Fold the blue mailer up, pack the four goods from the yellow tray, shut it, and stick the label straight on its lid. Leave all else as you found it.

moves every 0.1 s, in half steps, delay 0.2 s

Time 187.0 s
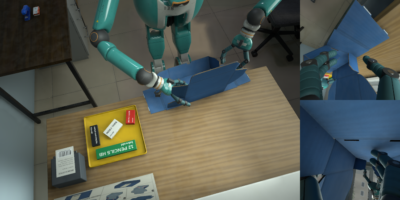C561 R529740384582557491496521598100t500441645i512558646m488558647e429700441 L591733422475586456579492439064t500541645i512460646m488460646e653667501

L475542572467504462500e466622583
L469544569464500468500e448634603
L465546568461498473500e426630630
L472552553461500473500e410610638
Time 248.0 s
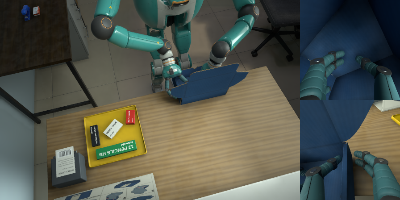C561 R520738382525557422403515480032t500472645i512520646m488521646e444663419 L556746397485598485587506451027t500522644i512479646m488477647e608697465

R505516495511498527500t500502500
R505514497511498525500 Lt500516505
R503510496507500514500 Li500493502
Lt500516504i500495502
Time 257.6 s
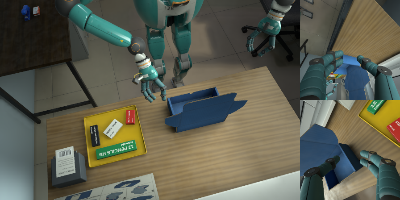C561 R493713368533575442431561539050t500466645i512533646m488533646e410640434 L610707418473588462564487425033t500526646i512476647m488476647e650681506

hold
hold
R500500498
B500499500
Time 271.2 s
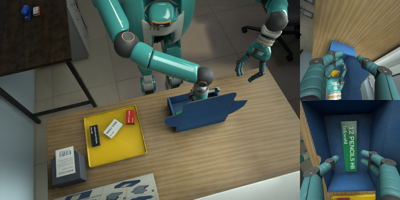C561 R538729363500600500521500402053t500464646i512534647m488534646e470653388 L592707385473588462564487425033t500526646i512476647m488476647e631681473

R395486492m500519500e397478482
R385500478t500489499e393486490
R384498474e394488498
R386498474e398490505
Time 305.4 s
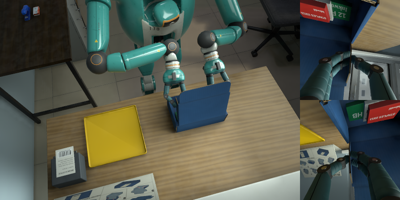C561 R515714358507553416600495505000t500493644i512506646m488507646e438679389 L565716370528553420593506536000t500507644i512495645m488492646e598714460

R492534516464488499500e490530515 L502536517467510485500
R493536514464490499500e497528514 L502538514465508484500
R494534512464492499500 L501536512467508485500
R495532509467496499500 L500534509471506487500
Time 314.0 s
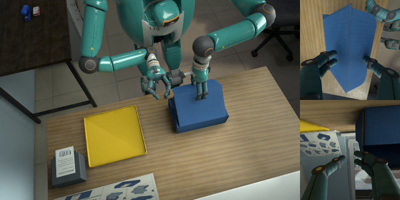C561 R498723374520508402598498520020t500481646i512518646m488518647e418702407 L540711372503599487478513597064t500541645i512460647m488460646e599661420

R469478457535470518500
R470478457534470518500
R474480455536476514500
R495494445545496505500e492404480
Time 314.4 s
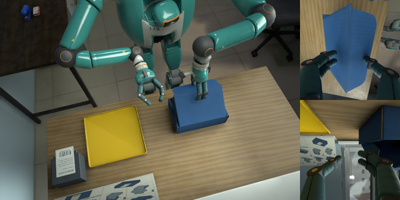C561 R491719365536533413592503539039t500472646i512527647m488528647e400679402 L540711372503599487478514597064t500541645i512460647m488460646e599661420

R518510435554516496500e535436464
R529516432558526492500e553456458
R529518432558530492500
R529516432558530492500
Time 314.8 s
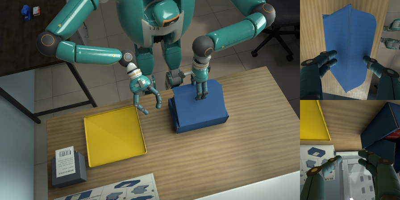C561 R489718354538560430590492543040t500471646i512528647m488528647e397659398 L540711372503599487478514597064t500541645i512460647m488460646e599660420

R530514434558528492500
R531516435558530492500
R535520442556530491500
R546526459557528491500 Lt500498500
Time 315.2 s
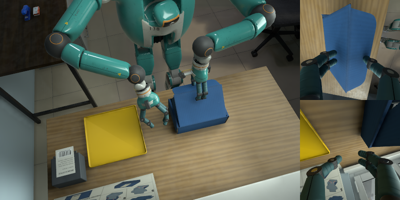C561 R496723337530586458595472510040t500471646i512528647m488528647e415652387 L540711372503599487478514597064t500541645i512460647m488460646e599661420

R555532477554528492500
R556536493549526492500
R551536502544524494500
R541530508536520496500
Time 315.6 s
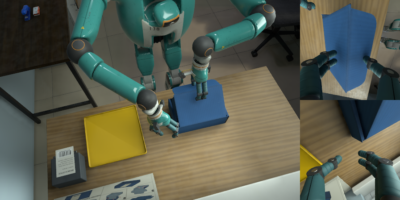C561 R506728331530595486593468481040t500471646i512528647m488528647e431657384 L540711372503599487478514597064t500541645i512460647m488460646e599661420

R524522515522512498500
R508518520505504498500
R502516522
R501514521
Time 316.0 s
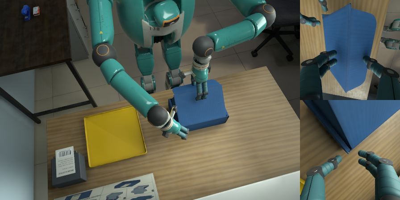C561 R515735334533594508588472461040t500471646i512528647m488528647e448665385 L540711371503599487478514597064t500541645i512460647m488460646e599661420

hold
R499502502
hold
hold
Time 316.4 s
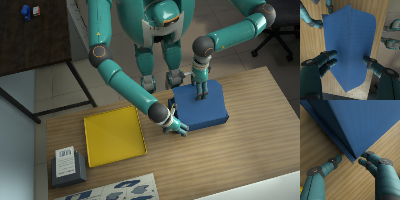C561 R516737337533594507588472461040t500471646i512528647m488528647e445666385 L540711372503599487478514597064t500541645i512460647m488460646e599661420

L503510495500502500500t500499500
L505516491
L506518489496502498500
L506518485
L507518483t500497500
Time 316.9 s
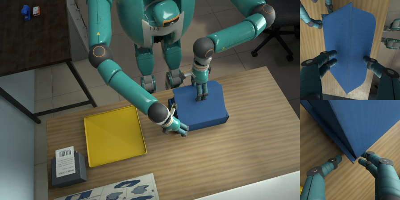C561 R515737337533594507588472461040t500471646i512529647m488528647e445666385 L540712371503599487479513597065t500542645i512460647m488460646e599661420

Ri500499500 L506516480502500501500
L505518478508500502500t500496500
L504520479512500504500
Ri500498500 L502522492500500500500t500495500
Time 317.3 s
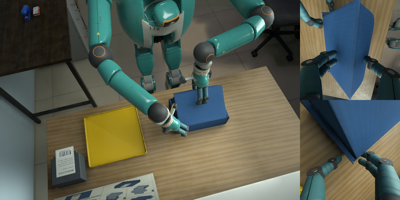C561 R515737337533594507588472461040t500471646i512529647m488528647e445666385 L541715368503599487480513597066t500543645i512460647m488460646e598663420

L500524504484500496500
L499526511475500496500
L498526512471500494500t500495500
L497528514471500494500e520514517
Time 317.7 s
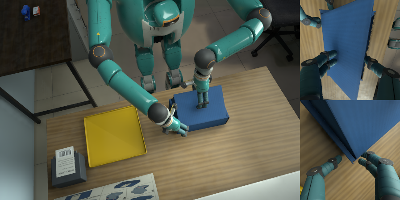C561 R515737337533594507588472461040t500471646i512528647m488528647e445666385 L541720366503599487480513597065t500542645i512460647m488460646e597665420

L497524514473498495500
Ri500498500 L499516511483500498500t500496500i500501500
hold
Lt500497500i500502500m500502500
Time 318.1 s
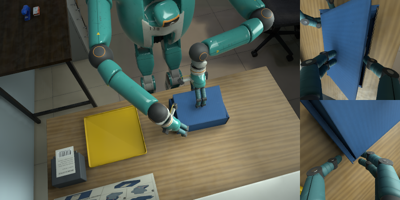C561 R515737337533594507588472461040t500471646i512528647m488528647e445666385 L541724369507594467481534592064t500540645i512459647m488459646e602668424

Lm500503500
L500502500503500499500t500502500i500498500m500499500
L500500504512502502500t500503500
L500498509525504504500t500503500m500498500
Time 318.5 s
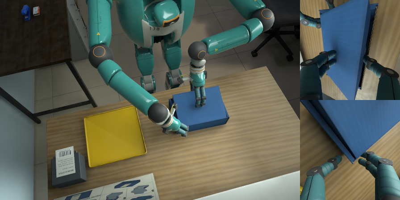C561 R516737337533594507588472461040t500471646i512528647m488528647e445666385 L541725370507593465481536592065t500540645i512458647m488458647e602669424

L499502511533502506500t500502500i500499499
L498508512537502508500
L497514514533502506500i500502500m500503501
L496516512527500505500t500501500
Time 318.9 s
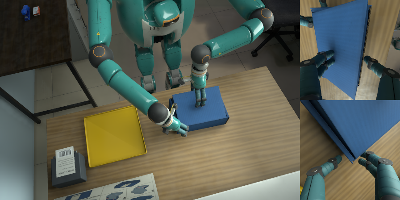C561 R516737337533594507588472461040t500471646i512528647m488528647e445666385 L541725372504598483482518597073t500544646i512454646m488453646e601667423

L496522512519500503500i500504501m500506501
L498524512m500508500
Ri500500499 L498518508i500501500m500509500
L500510504504500502500m500509500
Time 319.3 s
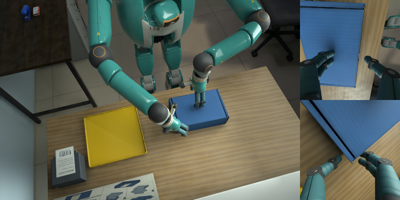C561 R516737337533594507588472461039t500471646i512527647m488528647e445666385 L540728374501600499482502598074t500545646i512456647m488452647e598668421

Ri500501500 Li500499500m500509500
Lm500510500
hold
Lm500511500
R497494496t500505500i500496500m500495500 L500506504
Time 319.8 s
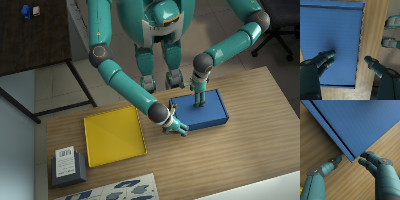C561 R515737337533594507588472461040t500471646i512528646m488528647e445666385 L540729374500600498482502598073t500545646i512457646m488453646e598669421

R487476482i500495500 L500488504m500509501
R472456467t500503499i500498499m500497499 L502468501504500502500t500496500i500504500m500508500
R458442476t500511497i500492498m500491498 L515460483499500511500t500488500i500512500m500509500
R448440496t500501500i500499500m500499500e445460494 L530466468498500521500i500512500m500512500
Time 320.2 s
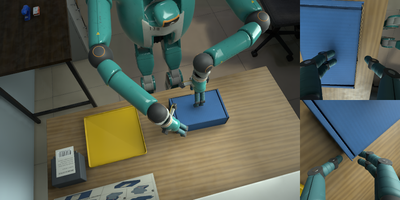C561 R514735336533594507588472461034t500474646i512526647m488525647e445665385 L540728375500600499482501598069t500545646i512456647m488461646e598669421

R444442504t500499501i500499501e436460498 L537472463497500523500t500488500i500512500m500512500
R444446503497496501500t500498501i500499501m500499501e440464503 L540474462496500525500t500488500i500512500m500512500
R455468495480482512500t500502500i500499500m500498500e458468503 L540474462496500525500t500488500i500512500m500505500
R465492484460466524500t500508497i500495498m500494498e472470501 L540474462496500525500t500489500i500512500m500505500
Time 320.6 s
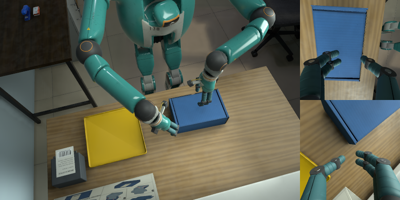C561 R504722333533594507588472461026t500478645i512522646m488522646e434657384 L545720369488599498482500598047t500534646i512467647m488473646e603666424

R467500476450458531500t500502499i500498499m500498499e477470501 L541474460496500525500t500495500i500505500m500504500
R463500472448458531500t500499501i500499501m500500501e476472503 L535474462495500522500m500501500
R457502466448460534500m500502501e477476506 L521484477497500514500t500494498i500504499m500505499
R450504463450462535500e477482506 Lt500498500i500502500m500501500
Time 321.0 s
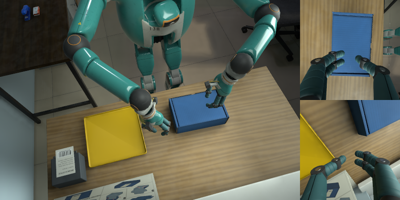C561 R493718329517597484598482492020t500482644i512519645m488518646e425648384 L555713360467594495482499598024t500521646i512480647m488480646e608666428

R447504459451462538500e477486506 Lt500495498i500504499m500504499
R442504456450462539500e474490507 Lt500501500i500499500m500499500
R435504455452464540500 Li500500501
R426504457455464544500 Lt500502501i500500501m500499501
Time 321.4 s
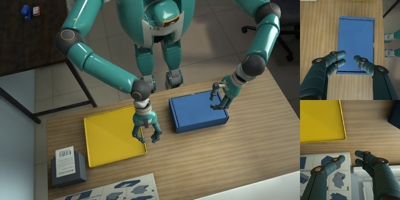C561 R483718321502589454598508521024t500479646i512520647m488520647e421646385 L556712358463593494482499598019t500518645i512482646m488482646e608666428

R414506471458462546500
R405506484460460547500
R397502494462462548500
R390502499463462549500
